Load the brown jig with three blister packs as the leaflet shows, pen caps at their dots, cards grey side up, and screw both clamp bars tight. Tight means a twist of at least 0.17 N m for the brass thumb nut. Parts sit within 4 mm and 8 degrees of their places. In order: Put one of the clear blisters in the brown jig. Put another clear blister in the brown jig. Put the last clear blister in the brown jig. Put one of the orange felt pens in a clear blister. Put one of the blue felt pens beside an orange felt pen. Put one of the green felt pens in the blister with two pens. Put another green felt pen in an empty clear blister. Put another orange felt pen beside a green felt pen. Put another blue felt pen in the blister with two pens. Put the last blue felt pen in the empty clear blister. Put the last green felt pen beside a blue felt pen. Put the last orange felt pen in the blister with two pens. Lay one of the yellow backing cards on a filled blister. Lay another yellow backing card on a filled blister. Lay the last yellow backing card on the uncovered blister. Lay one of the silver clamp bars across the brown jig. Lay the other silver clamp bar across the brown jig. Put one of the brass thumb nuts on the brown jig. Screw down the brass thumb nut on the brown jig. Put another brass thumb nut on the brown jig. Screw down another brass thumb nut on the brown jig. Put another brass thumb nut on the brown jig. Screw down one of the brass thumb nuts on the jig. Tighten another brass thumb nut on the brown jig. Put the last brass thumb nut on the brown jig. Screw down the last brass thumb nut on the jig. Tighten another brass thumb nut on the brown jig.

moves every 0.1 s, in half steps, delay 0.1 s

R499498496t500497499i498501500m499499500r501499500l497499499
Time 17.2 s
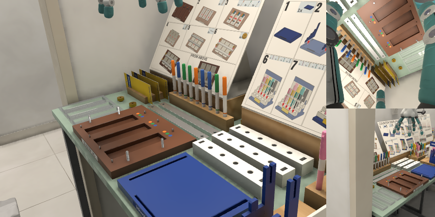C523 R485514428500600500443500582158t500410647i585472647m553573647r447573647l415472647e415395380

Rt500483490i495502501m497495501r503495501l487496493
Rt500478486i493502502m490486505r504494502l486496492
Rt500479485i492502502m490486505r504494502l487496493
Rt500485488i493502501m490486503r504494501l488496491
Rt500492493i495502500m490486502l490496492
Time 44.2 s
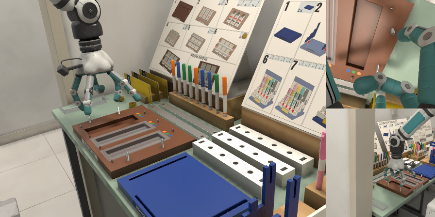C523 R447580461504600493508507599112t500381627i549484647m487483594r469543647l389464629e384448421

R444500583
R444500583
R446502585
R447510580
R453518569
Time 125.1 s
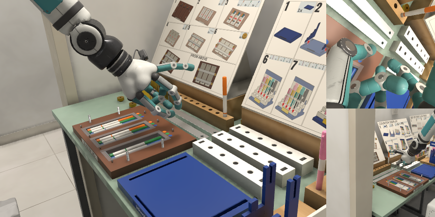C523 R500574429569572510528486405027t500475646i610464630m512516647r488516647l520507593e392450411

R559484527521510443500
R559484527521510443500
R558486525521510445500
R559490520521508445500
R559496517520506447500
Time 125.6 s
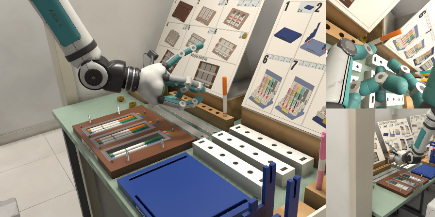C523 R516568435596527511513494401027t500475646i610464630m512516647r488516647l520507593e409459417

R558500513513504463500
R553502508506502480500
R542500504
R529502500502500498500
R514500499
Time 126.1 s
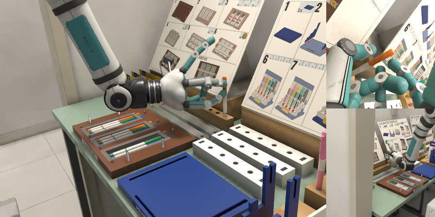C523 R530567438599504509510500400027t500475646i610464630m512516647r488516647l520507593e425473421

R504500499
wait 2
Rt500510501m496494500r504494500
hold
Rt500510501m496494500r504494500
Rt500508499
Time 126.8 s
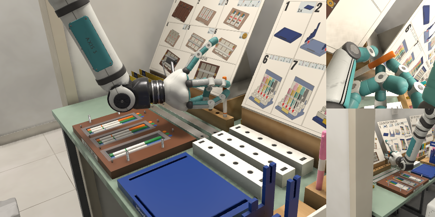C523 R531568438599503510510500400017t500482648i610464630m509513647r490513647l520507593e426474421

hold
Rt500506498m499499499r502499499
Rt500507497m499498498r502498498
Rt500509496m498496497r503496498
Rt500509495m498495497r503495497
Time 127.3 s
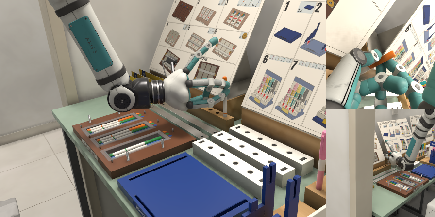C523 R531568438599503510510500400010t500489647i610464630m508512647r492512647l520507593e426474421

Rt500509495m497493496r503493497
Rt500509494m497491495r504491495
hold
R498494498
R498478498
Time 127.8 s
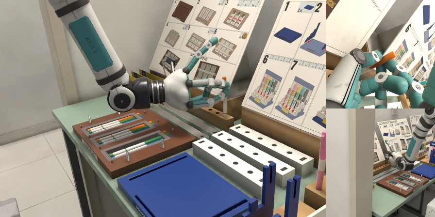C523 R531568438599503510510500400009t500490647i610464630m508511647r493511647l520507593e426474421

R500460498
R500446498
R493444495498500502500
R465456479493500518500
R434472458487498535500
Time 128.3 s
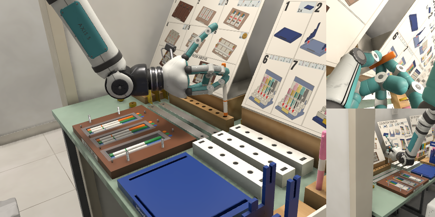C523 R531558438599504510510500400008t500490646i610464630m508511647r493511647l520507593e419467420

R418480449481496547500
R416488450480496551500
R417504462481494555500
R419524474479490557500
R428540486481486557500
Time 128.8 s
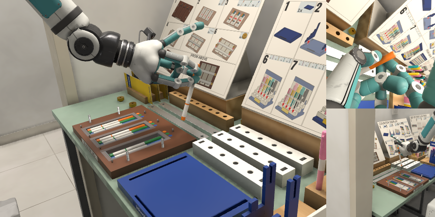C523 R510555427589545509515489402008t500490646i610464630m508511647r493511647l520507593e390449410

R437548493483484557500
R444552497483484559500
R447552499483484559500
R449550502487482558500
R453550499487482558500
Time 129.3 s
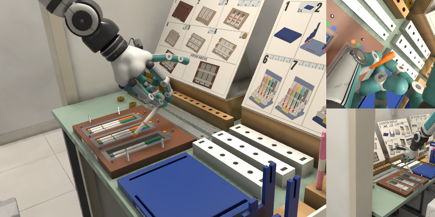C523 R492569425554584508535487407008t500490646i610464630m508511646r493511647l520507593e384447409

R467552501489482555500
R480556500490484551500
R492548500495490536500
R498532500
R498514498
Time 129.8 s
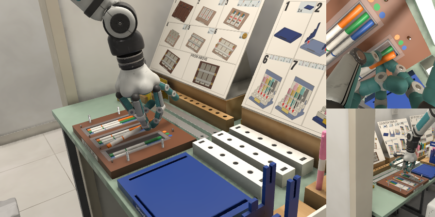C523 R483583425510599505552499414008t500490646i610464630m508511646r493511647l520507593e401453411

R496504499500500500500
hold
hold
R502508500500502502500
R502516500498504502500
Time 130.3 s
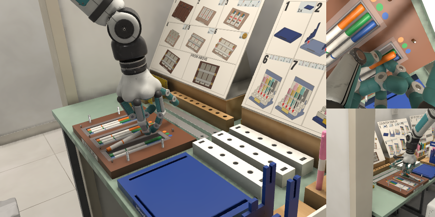C523 R483585425509599505552500415008t500490646i610464630m508511646r493511647l520507593e403454411

R500516500
R498510500
R498504498
hold
Rt500500501m499498501r500498500
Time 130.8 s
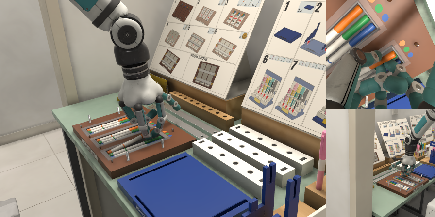C523 R483589425508600504550500414008t500490646i610464630m508511647r493511647l520507593e405456412

Rt500501501m499497500r500497499
Rm498496500r500496499
Rt500493500m502501500r497501499
Rt500491499m505505500r494505500
Rt500491499
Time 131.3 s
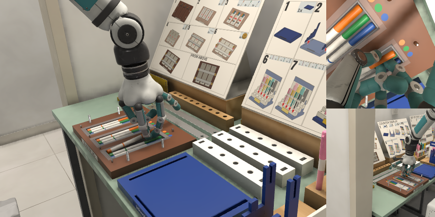C523 R483588425508600504550500414011t500488648i610464630m508511648r492512648l520507593e405456412

Rt500490499m504506500r497505501
Rt500491500m501502500r499504502
Rt500495500m499500500r500505502
Rt500499501r501504503
Rm499499500r502503502
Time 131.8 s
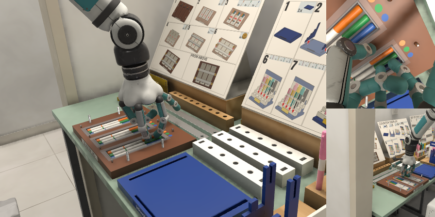C523 R483589425508600504550500414028t500474646i610464630m512517648r489516647l520507593e405456412

Rm499499500r502502502
Rr501501501
Rr499500501
Rr497500500
Rr495501500
